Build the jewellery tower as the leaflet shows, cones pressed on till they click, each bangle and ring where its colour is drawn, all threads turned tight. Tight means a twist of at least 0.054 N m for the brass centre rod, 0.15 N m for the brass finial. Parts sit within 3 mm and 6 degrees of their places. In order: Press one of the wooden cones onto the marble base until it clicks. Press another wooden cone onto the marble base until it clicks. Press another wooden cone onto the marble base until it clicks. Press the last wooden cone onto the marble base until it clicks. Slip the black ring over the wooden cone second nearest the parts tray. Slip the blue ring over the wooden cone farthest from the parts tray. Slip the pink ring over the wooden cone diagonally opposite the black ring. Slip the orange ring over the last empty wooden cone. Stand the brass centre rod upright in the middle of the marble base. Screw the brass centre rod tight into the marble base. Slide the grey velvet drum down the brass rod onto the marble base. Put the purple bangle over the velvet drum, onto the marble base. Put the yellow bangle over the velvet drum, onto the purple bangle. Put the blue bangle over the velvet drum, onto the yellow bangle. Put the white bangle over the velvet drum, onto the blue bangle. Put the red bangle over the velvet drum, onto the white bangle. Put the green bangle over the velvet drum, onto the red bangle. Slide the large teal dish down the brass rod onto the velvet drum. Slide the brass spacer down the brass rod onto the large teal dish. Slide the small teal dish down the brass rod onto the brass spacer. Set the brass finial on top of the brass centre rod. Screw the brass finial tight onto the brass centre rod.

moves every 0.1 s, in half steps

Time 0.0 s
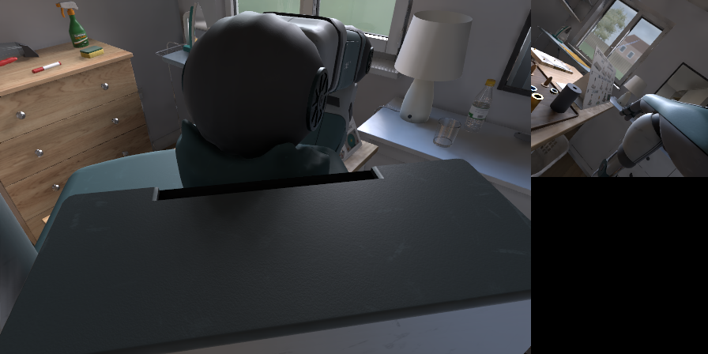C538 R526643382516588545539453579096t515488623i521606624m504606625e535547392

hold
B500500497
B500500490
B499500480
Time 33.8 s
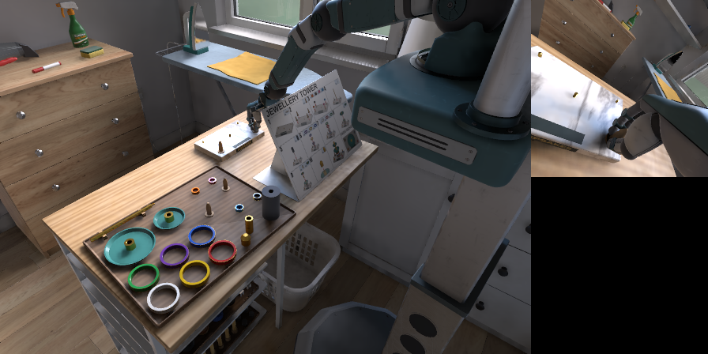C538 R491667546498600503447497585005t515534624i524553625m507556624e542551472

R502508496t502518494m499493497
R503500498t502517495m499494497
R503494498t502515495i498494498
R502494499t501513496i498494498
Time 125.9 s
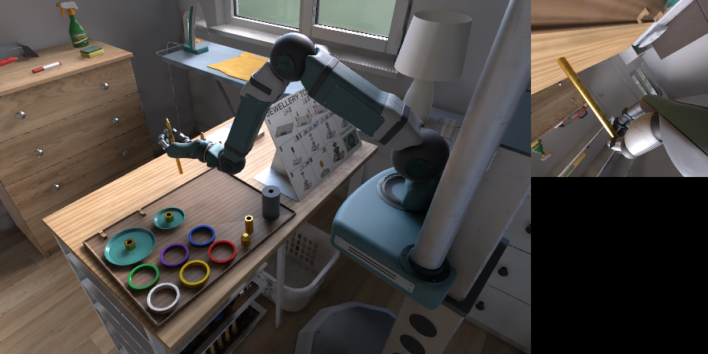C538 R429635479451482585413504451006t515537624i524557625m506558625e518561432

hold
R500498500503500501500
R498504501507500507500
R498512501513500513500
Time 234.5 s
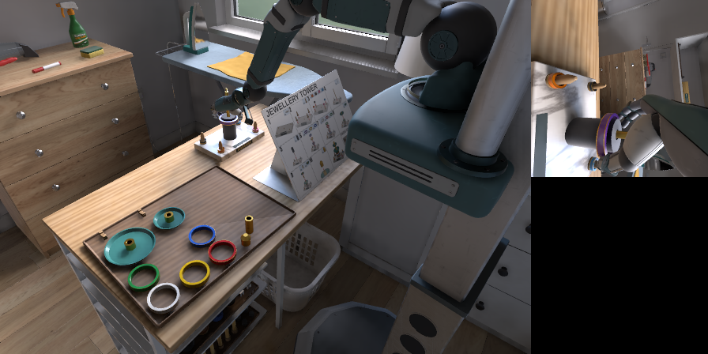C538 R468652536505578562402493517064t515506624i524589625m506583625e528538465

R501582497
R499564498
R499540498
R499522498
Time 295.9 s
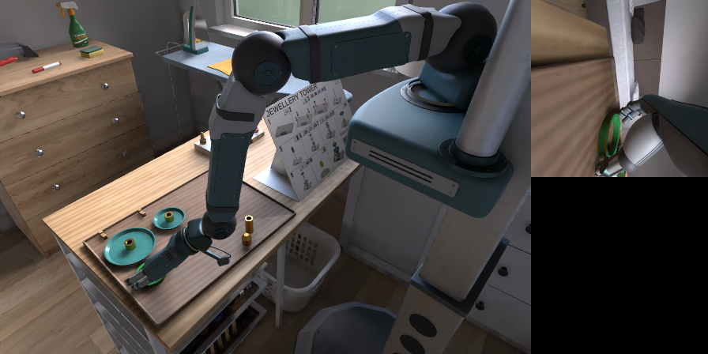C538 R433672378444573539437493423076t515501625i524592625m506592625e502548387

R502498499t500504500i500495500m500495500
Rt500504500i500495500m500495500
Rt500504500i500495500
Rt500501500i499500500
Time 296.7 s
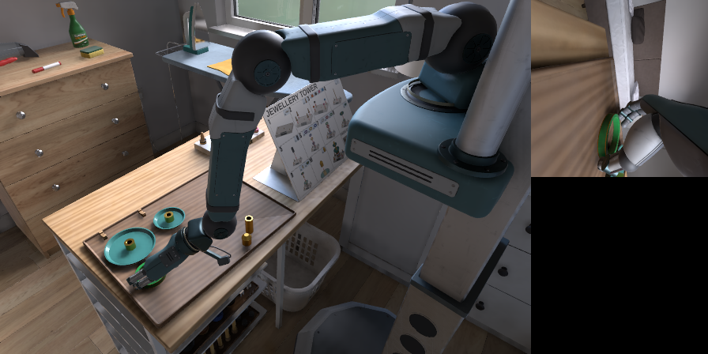C538 R433671378444573539437493422065t515507624i524589625m506584624e502548387

R502458506t501510500i500491500m500496500
R504432521500504500500
R507416541500508500500t501510500i499490500m500497500
R511414562500512500500
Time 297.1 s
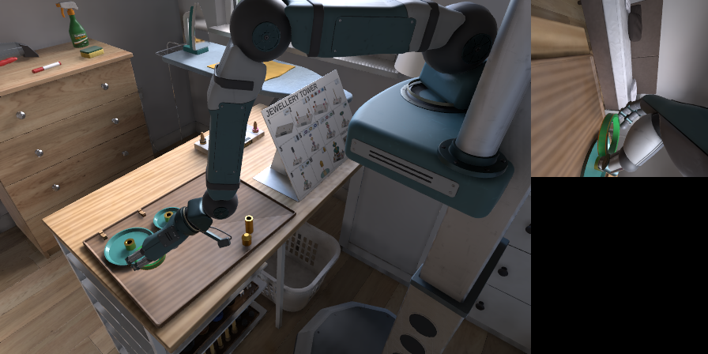C538 R434657383445573540435492425062t515507624i524589625m506580624e502535389

R516422577500514500500t501509500i499492500
R521432591500516500500t501507500
R521438599500518500500i499493500m500501500
R519444604500520500500t501506500
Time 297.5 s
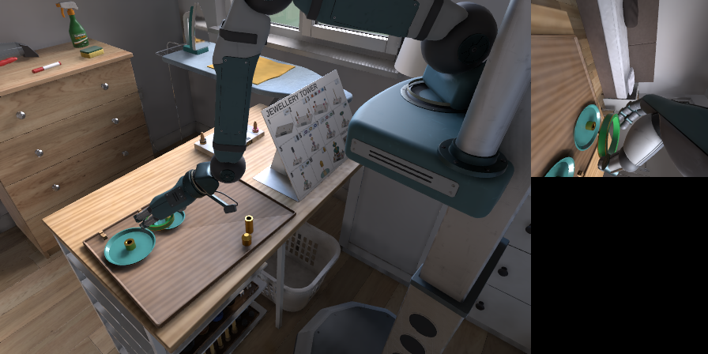C538 R439643402450573546426492433063t515507624i524589625m506580624e504520398

R520448606500520500500t501505500
R522454607502520499500m500501500
R523456609502522499500t501506500
R523460609500522500500
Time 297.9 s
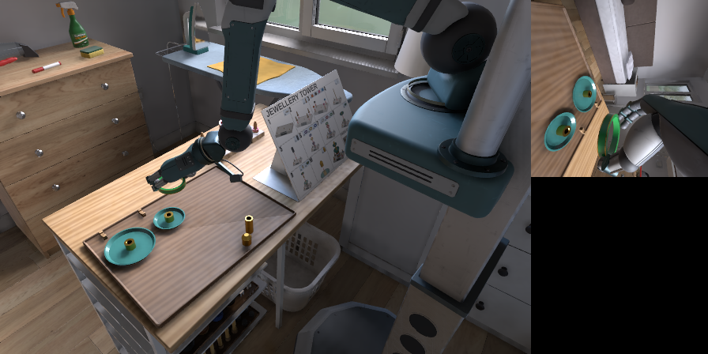C538 R443633423458573553417492445064t515506624i524588625m506581624e508510410

R523462609500522500500
R524464611500522500500t501508500i499493500
R525466612500522500500
R525468612500522500500
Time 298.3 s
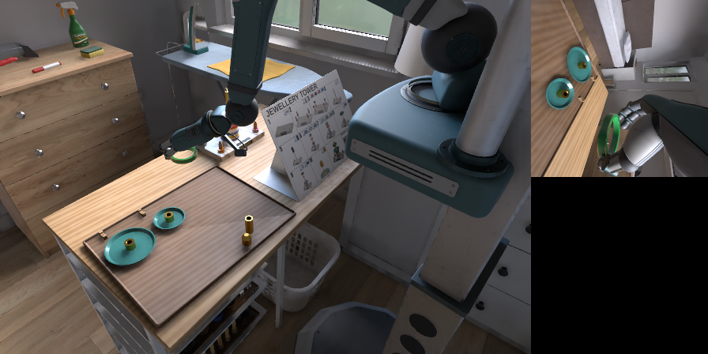C538 R448626445466573559409492458063t515506624i524588625m506581624e513503421

R523468614502522499500
R525470612502522499500
R523472614501522502500
R525474612500522500500t501507500
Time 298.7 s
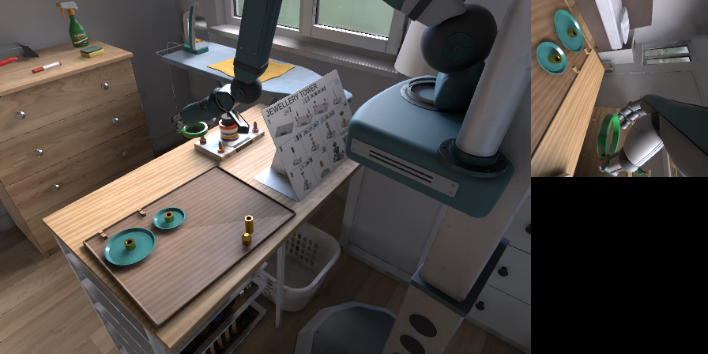C538 R452620468476573564404492473063t515506624i524588625m506581624e519499431

R526476614500522500500i500494500
R526476614500520500500t501506500
R526480611500520500500
R526480614500520500500
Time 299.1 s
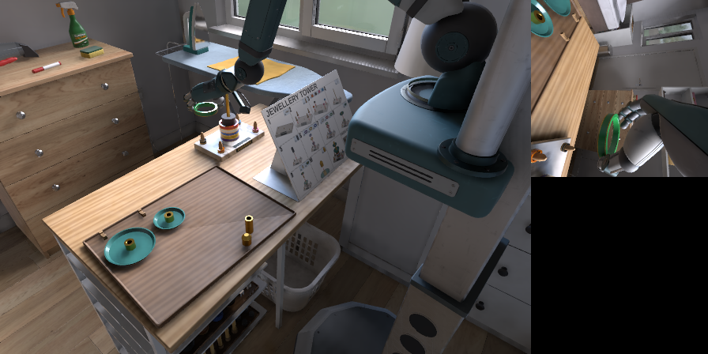C538 R457616491486573567401492488064t515506624i524588625m506581624e525497441

R526482614502520499500
R526484614502518499500
R528486613500518500500
R528490613501518502500
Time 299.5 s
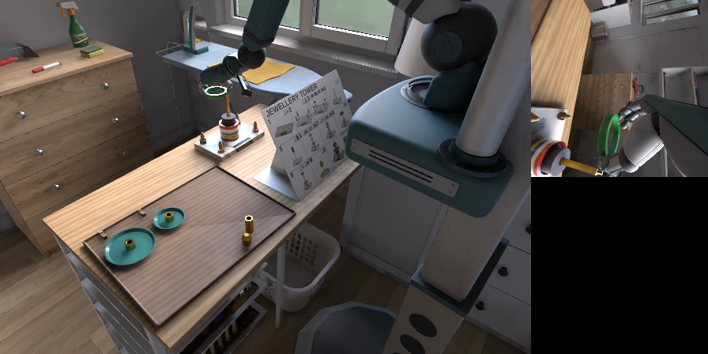C538 R462612515495573568400493501064t515506624i524588625m506581624e530499449

R525494610501516502500
R522502597500514500500
R518506579500510500500
R513510549500506500500
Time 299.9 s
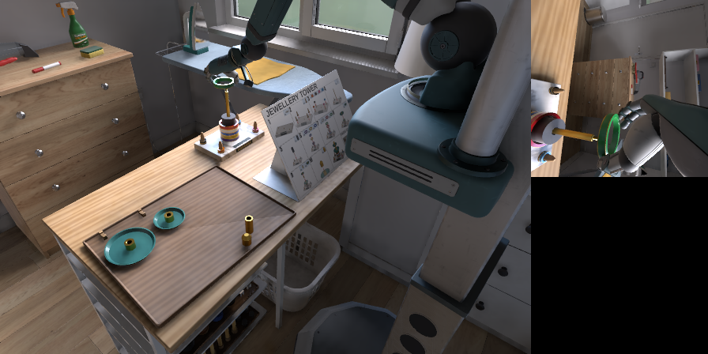C538 R467613533502573568401493510064t515506624i524588625m506581624e533505457

R508512523
R503506508501502502500
hold
hold
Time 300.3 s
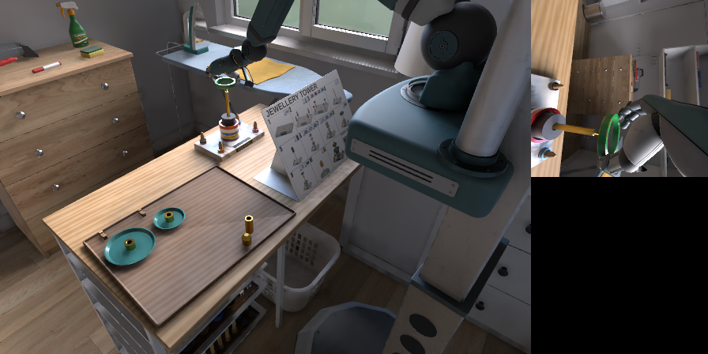C538 R467614535502573568401492512064t515506624i524588625m506581624e533507459

R502520499
R502542499
R502572499
R500592500
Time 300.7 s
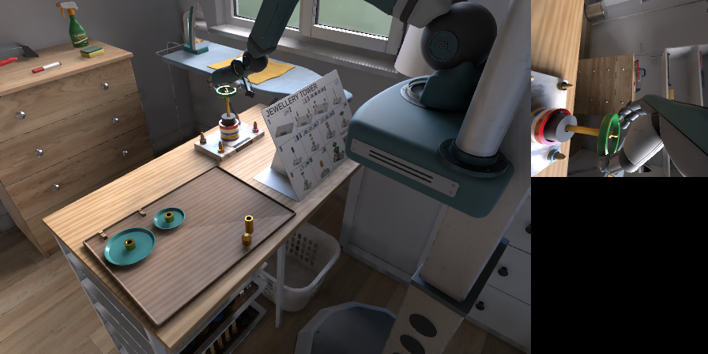C538 R467625535502573568401492512064t515506624i524588625m506581624e531513461

R502606499
R500606500
R499594498
R499576498
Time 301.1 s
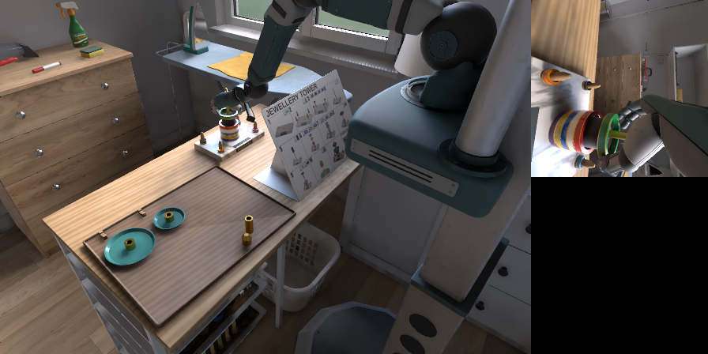C538 R468646535502573568401492512064t515506624i524588625m506581624e528531464

R501548497
R501528497
R499512498
hold
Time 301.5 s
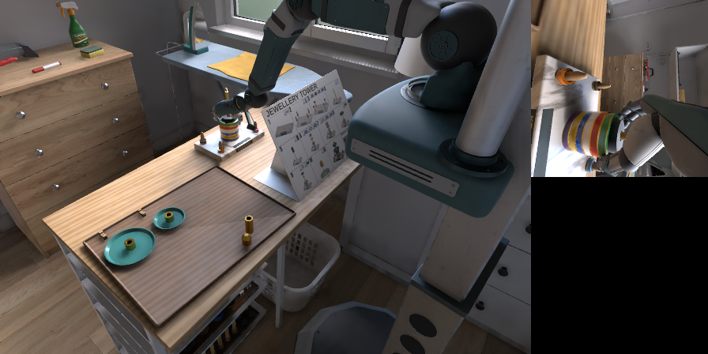C538 R468651535502573568401492512064t515506624i524588625m506581624e528538465

hold
Rt501504500i499496500
Rt500501500i500498500
Rt500499500i500501500m500501500
Rt500497500i500503500m500504500
R500500500t500495500i500505500m500506500
Rt501493500i500507500m500514500
Rt501496500i500503500m500510501
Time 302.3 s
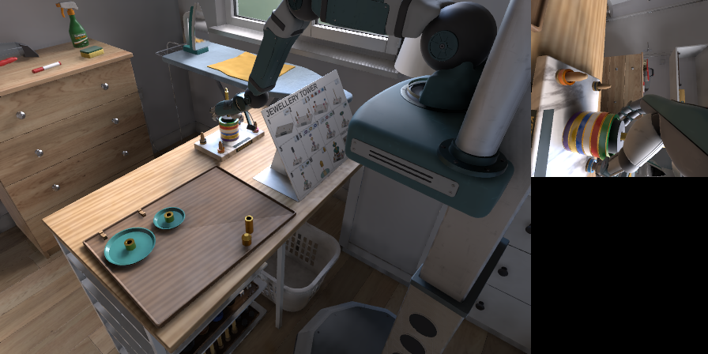C538 R468651535502573568401492512079t515499624i524595625m506592625e528538465

hold
R500496500
R500484500
R500468500
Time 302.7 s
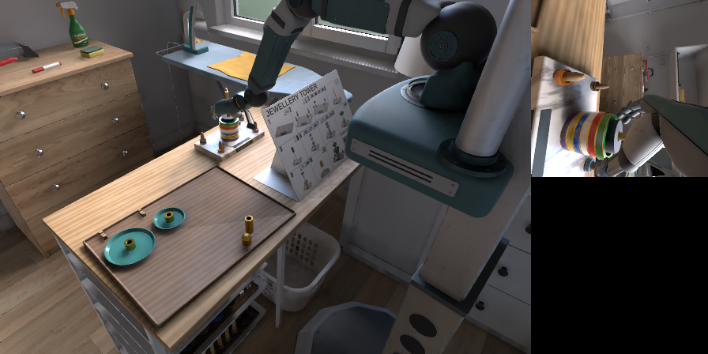C538 R468649535502573568401492512081t515499624i524595625m506595625e528536465

R500444500
R500426500
R500412500
R501408502
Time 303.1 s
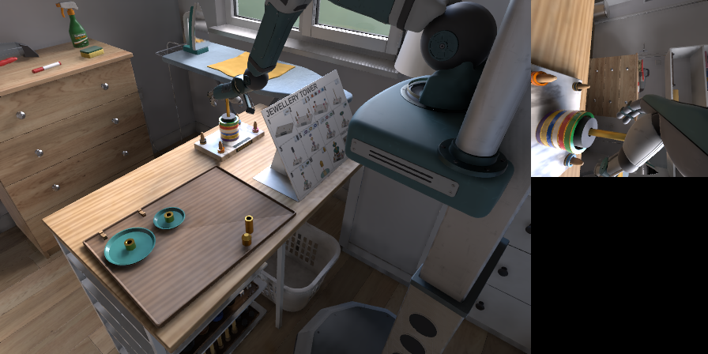C538 R467633535502573568401492511081t515499624i524595625m506595625e529524463

R501412502
R501422502m501500500
R501442502
R501462502
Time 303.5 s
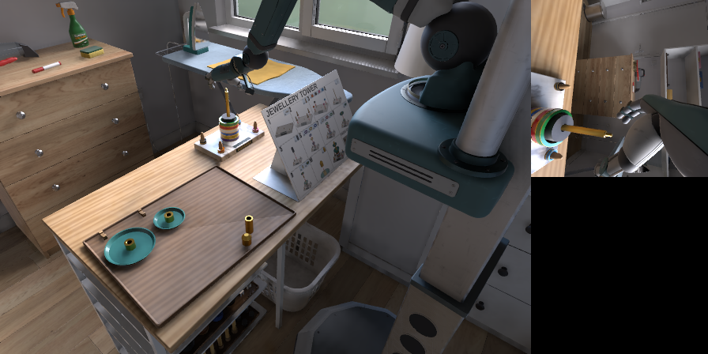C538 R467619535502573568401492511081t515499624i524595625m507595625e532511460

R501482502
hold
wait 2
R500500500
R497494492499498498500t500513500i500487500m500488500
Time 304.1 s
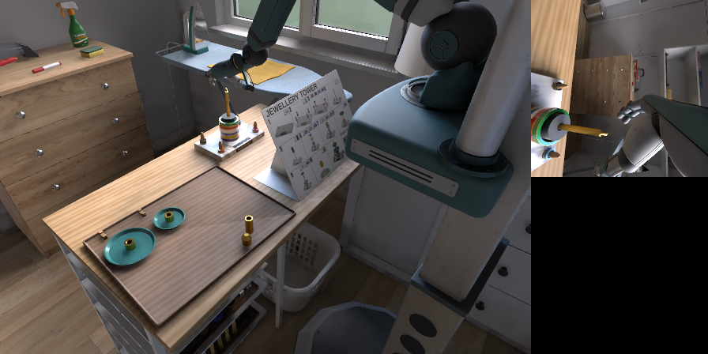C538 R467618535502573568401492512081t515499624i524595625m507595625e532509460

R492486477497496499500
R480484451496494500500t500512500i500488500m500488500
R469488422494490502500t500511500i500488500m500488500
R463498405493488500500t500510500i500489500m500488500
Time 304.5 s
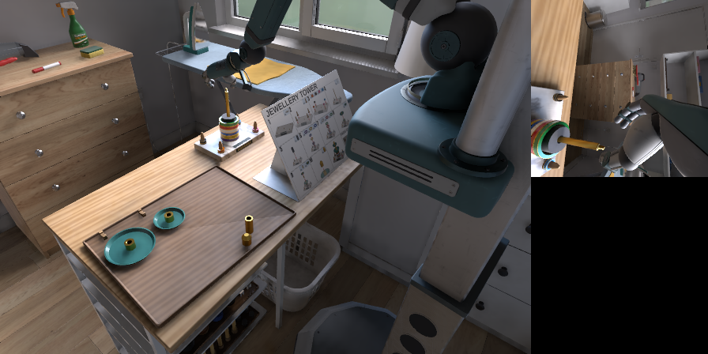C538 R464615525499575566401492508051t516513624i524579625m507580626e531504455

R458504398492486498500t500509500i500495500m500495500
R456510395492486498500t500502500i500497500m500496500
R457514392490486499500t500502500
R457516392490486499500i500497499m500497499
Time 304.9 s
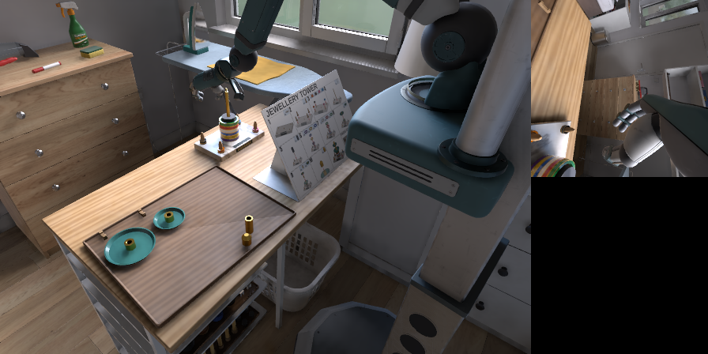C538 R455617504494579562400493498037t516520624i524572625m507572626e526501447

R457518392492486498500i500499500m500499500
R457520392492484498500
R457522392492484498500m500501500
R457522392492484498500
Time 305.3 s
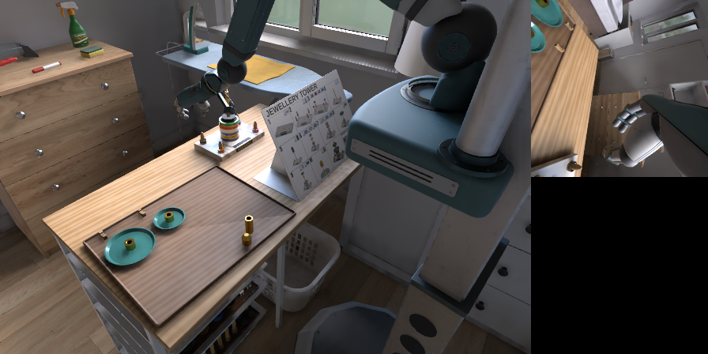C538 R447621482488582556401494488035t516521624i524571625m507571625e521501438

R457524392492484498500
R457526392492484498500
R457528392491484497500
R456530395492484495500
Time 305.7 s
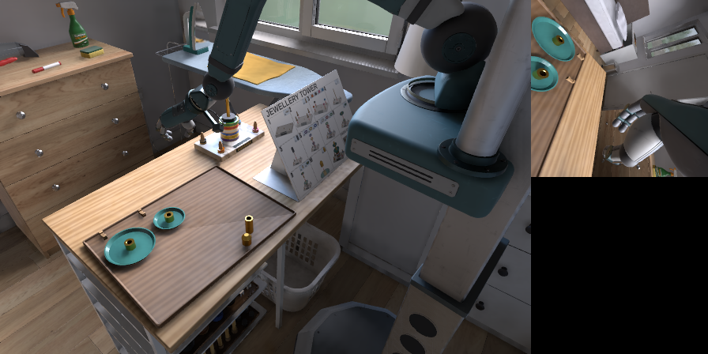C538 R438626460484585550403495477035t516521624i524571625m507572625e515504429

R456532395493484497500
R458532394493486497500
R458534394492486495500
R459536396492486495500
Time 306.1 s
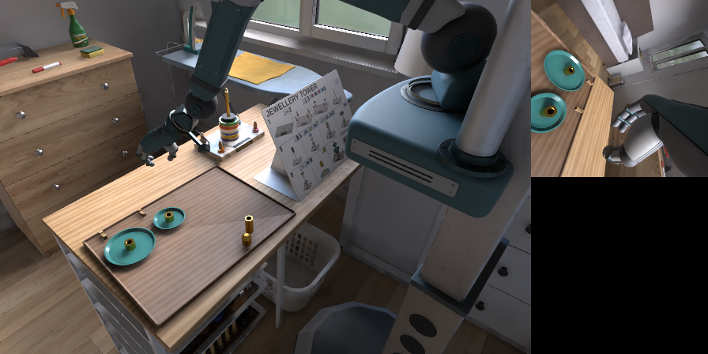C538 R430633439482588544406497467035t516521624i524571625m507572625e509510419

R459542396493486497500
R460544397493486497500
R461548399495486496500
R461554402495488496500
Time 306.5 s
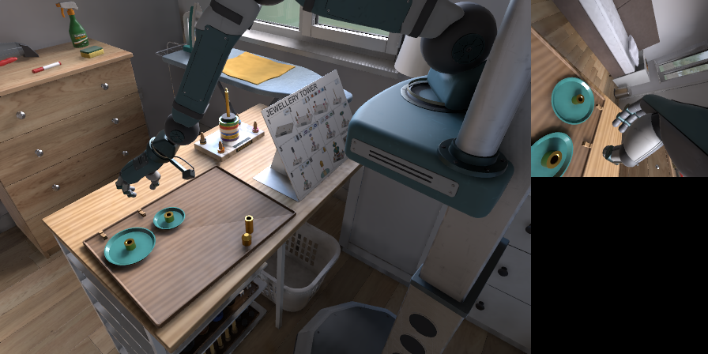C538 R422643418481590539409499458035t516521624i524571625m507572625e504520409

R464562407495490496500
R470566420495490496500
R478566440
R488554463497496499500
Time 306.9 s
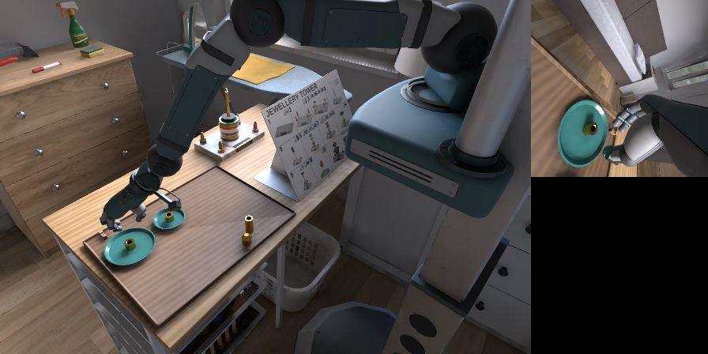C538 R415656402482592535412500452035t516521624i524571625m507572625e501535401

R494536480
R497518492
R501508497
hold
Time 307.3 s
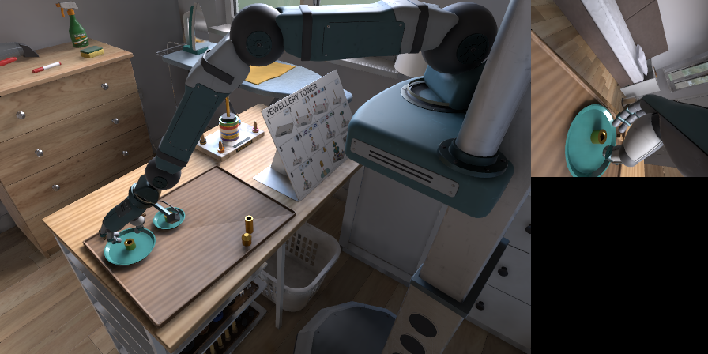C538 R414662399481592534413500452035t516521624i524571625m507572625e501541400

hold
hold
R498510501
R496522500
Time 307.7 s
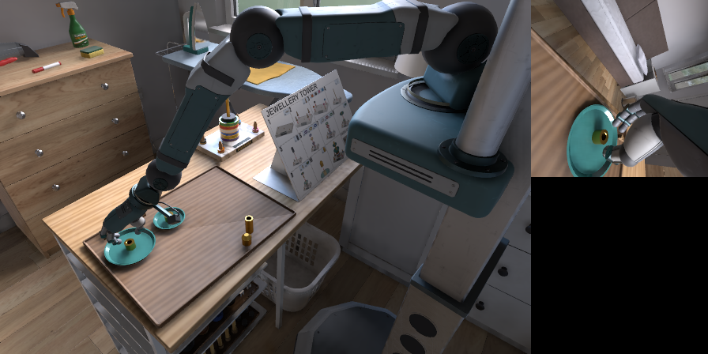C538 R414663399481592534413500452035t516521624i524571625m507572625e501542400

R496532500
R500536500
R500528500
R500518500
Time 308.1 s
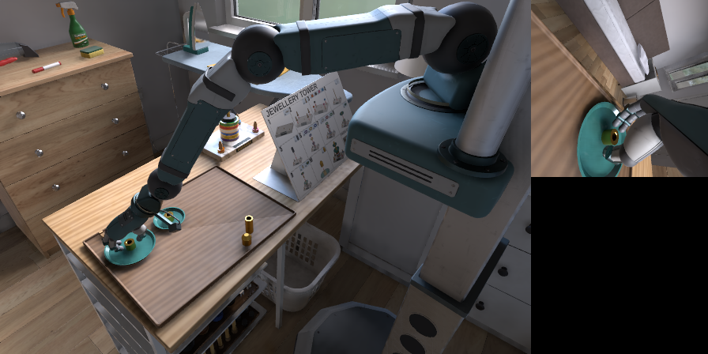C538 R414669399481592534413500452035t516521624i524571625m507572625e501549400

hold
R500502500
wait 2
R502502499t500505500i500495500m500495500
R503504501
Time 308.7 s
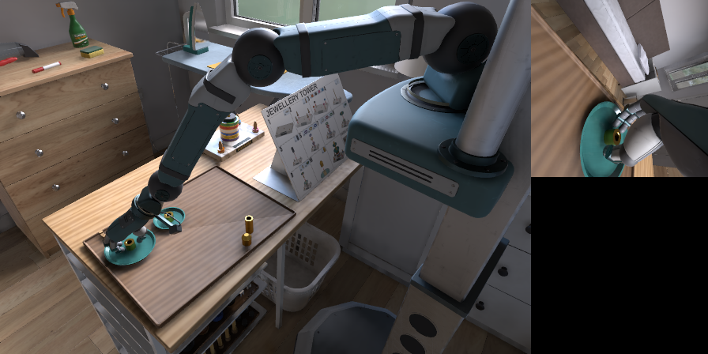C538 R414670399481592534413500451030t516524624i524569625m507569625e501550400

R503504501t500505500i500495500m500495500
Rt499505500i500495500m500495500
Rt499504500m500496500
Rt500501500i500499500m499500500
Rt501506498i499498499m499498499
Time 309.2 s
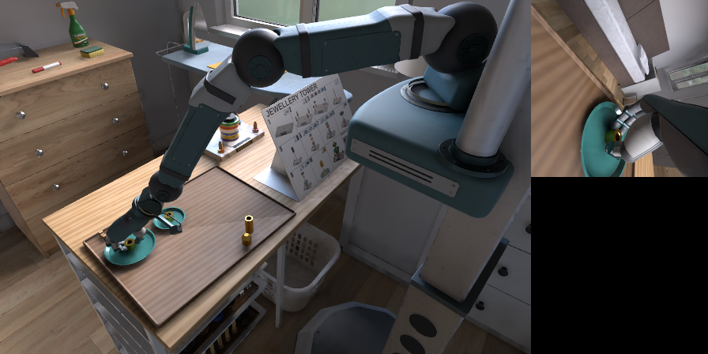C538 R414670399481592534413500452021t515528625i524564626m506566625e501550400

R501498502t501513496i499494498m499495497
R501482502t502516495i499492498m500492497
R500458504t501511497i499493498m500493498
R505428518500502500500
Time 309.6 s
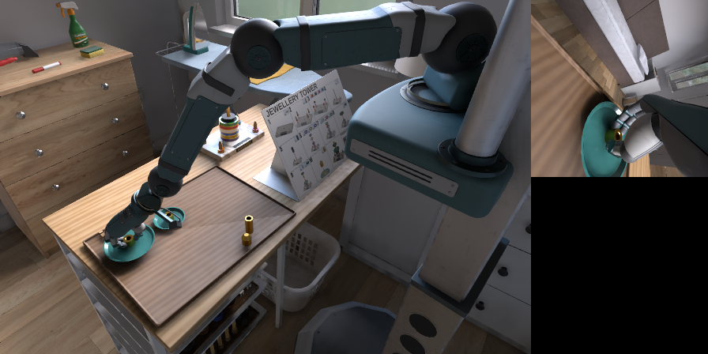C538 R415665400481592534412500452018t516531624i524563625m506564625e501546400

R513412535500506500500t500512497i499493498m500493498
R521408555500510500500t500514496i499492498m500492497
R528416570500512500500t500516495
R531424582500514500500i498491498m500491497
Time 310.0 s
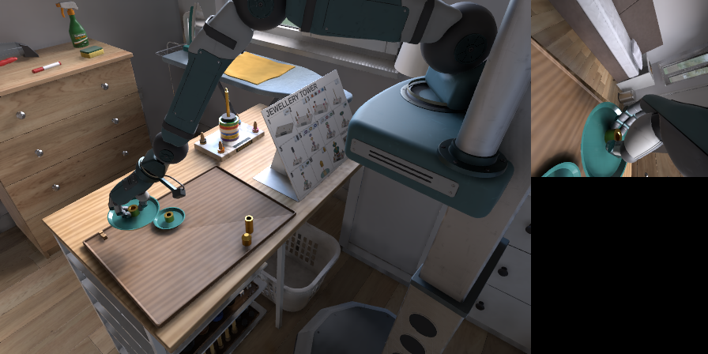C538 R419648411483592535409499458017t515531624i524563625m506564625e502527405

R534432590500516500500
R536440596501516497500t501515496i498492498
R537446598501518497500t500513496i499493498m499492497
R538450599500518500500t500512497i499494498m499493498
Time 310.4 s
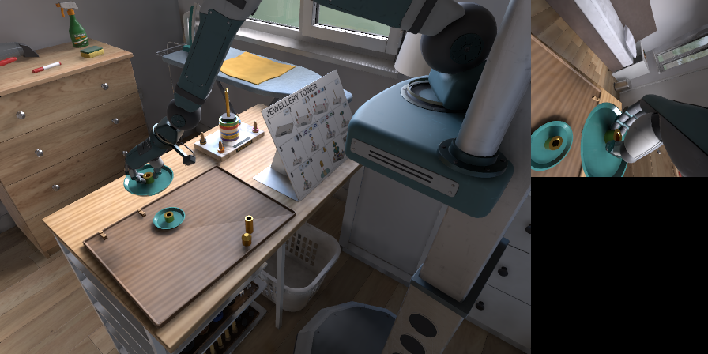C538 R426636430488592537405500469017t515530624i524562626m506564625e507514414

R540452603500518500500t500510497i499495498m500495498
R541456604500518500500t500509498
R539458606500520500500t500508498i500496499
R539460606500520500500
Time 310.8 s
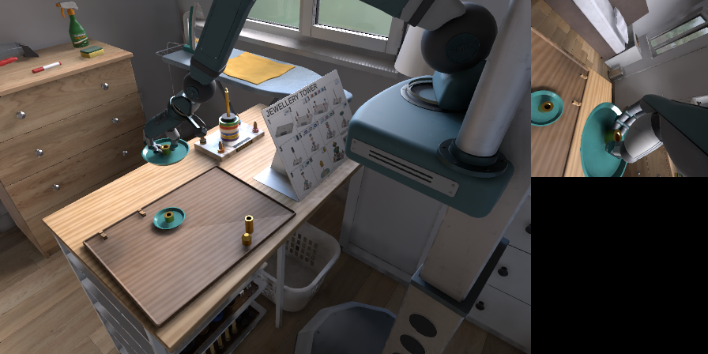C538 R434627451492592538402499482018t515530624i524562625m507564625e513505424

R539462606501520497500m500496498
R541466604501520497500
R541468604500520500500
R544470605500520500500t500508498i499497499
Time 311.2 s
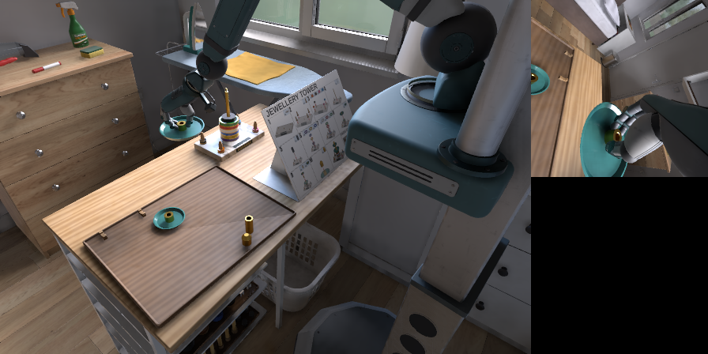C538 R442620472499592539400500496018t515530624i524562625m507564625e519500433

R543470608500520500500
R543472608502520499500
R543474608502518499500i499496499
R542476606500518500500t500509498
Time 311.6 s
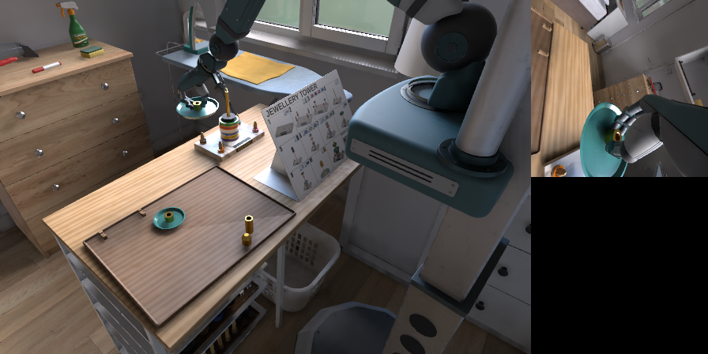C538 R451615493504592539401500510018t515530624i524562625m507564625e525498441

R542476606500520500500
R543480608500520500500
R544484609501518502500
R543488608503518501500
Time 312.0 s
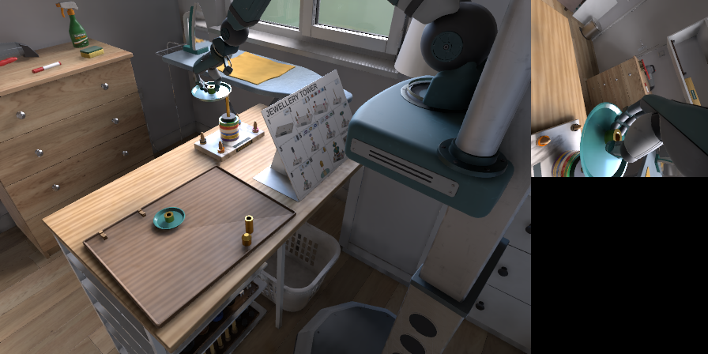C538 R459611515509592538403500524018t515530624i524563626m507564625e530499450

R544492605500516500500
R538498592500514500500t500507498
R530504573500512500500
R520510546
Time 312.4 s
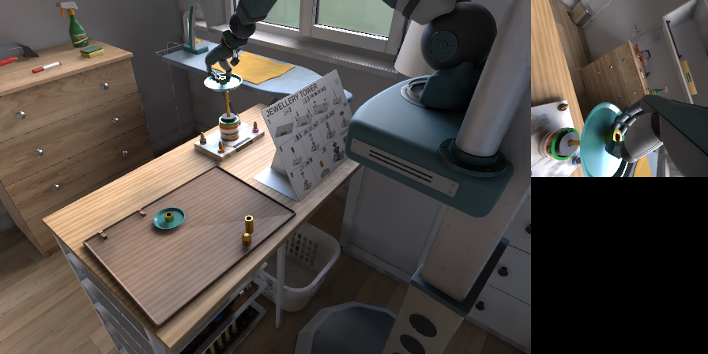C538 R466612533513592536406500533019t515530624i524562626m507564625e533504458

R511510524503504501500t500508498
R505506508t500509498
hold
hold
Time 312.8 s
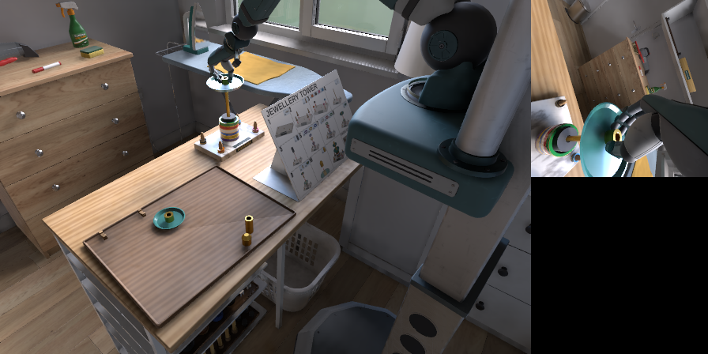C538 R467613535513592537406500534018t515530624i524562626m507564625e534506459

hold
R500504500494506502500
R502512499491512504500
R503520501491510504500
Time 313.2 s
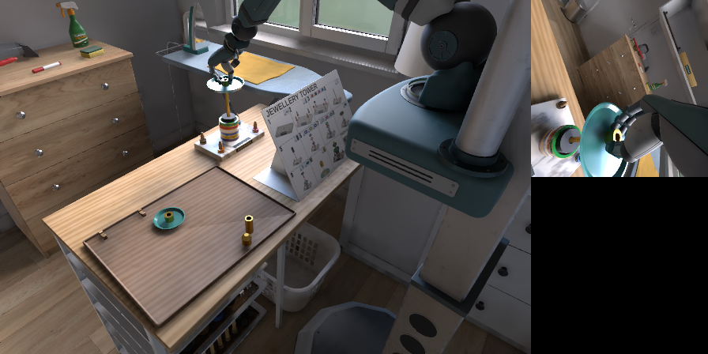C538 R467615534513594532408500539018t515530624i524562626m507564625e534507460

R502524499t500508498
R500524500i499497499
R500526500500500500500
R500532500
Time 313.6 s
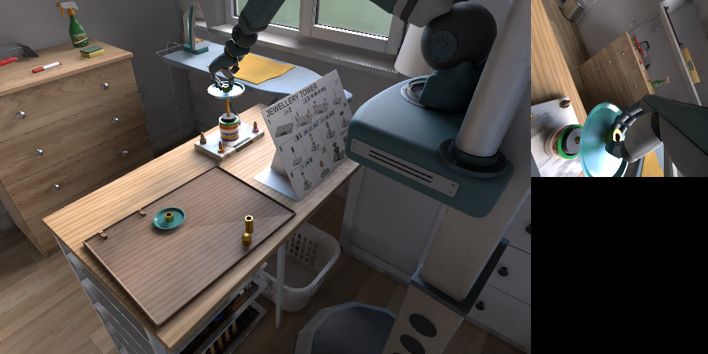C538 R467620535514594531408500540018t515530624i524563626m507564625e533511461

R500540500
R500556500
R500570500
R502576499i500496499
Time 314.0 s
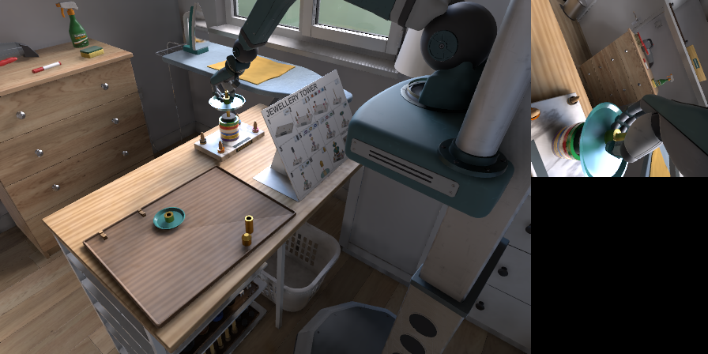C538 R467633535514594530408500540018t515530624i524563625m507564625e531519463

R502570499
R499552498
R499532498
R499514498
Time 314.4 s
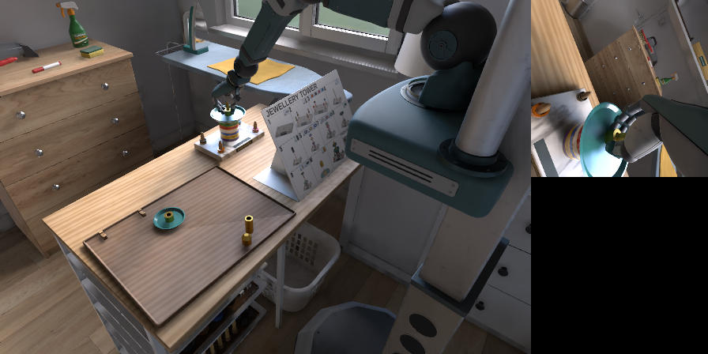C538 R467643534514594531408500540018t515530624i524562625m507564625e529529465

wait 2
R500500500t500506498i499497499m500497499
Rt500502500i500499500m500499500
Rt500499500i500501500m500501500
Rt500497500i500503500m500503500
Rt500495500i500505500m500505500
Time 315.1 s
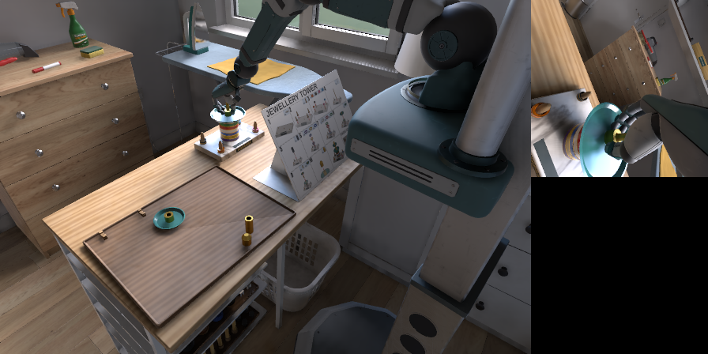C538 R467643534513594531408500540023t515527625i524564625m507566625e529529465

Rt500494500i500508500m500506500
Rt500496500i500506500m500504500
Rt500499500i500503500
R500496500
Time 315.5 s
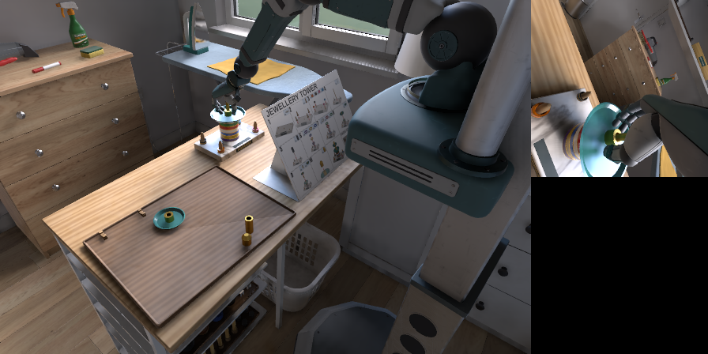C538 R467643534513594531408500540033t515523625i524571626m507571625e529529465

R500478500
R500456500
R500424500
R502404499
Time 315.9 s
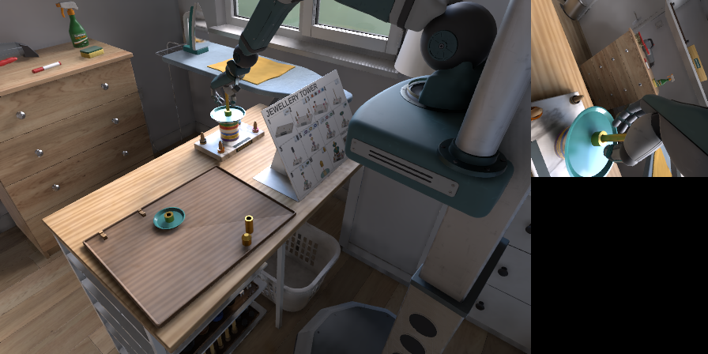C538 R467632534513594531408500540032t515523625i524571626m507571625e530522464

R502402496
R505416485
R510444453499496498500
R518472417499494498500
